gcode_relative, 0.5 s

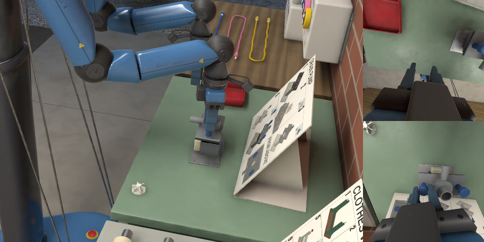R 495 -18 971, -1 0 -100, -23 97 0, 24. L 419 218 983, 0 0 -100, 0 -100 0, 40. Base. Camera 580 -1199 1717, -12 84 -53, 98 19 8

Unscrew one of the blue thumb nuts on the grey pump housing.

T1 G91 G1 X-0.4 Y0.0 Z-1.8 A0.0 B0.1 C-9.0 S39.5
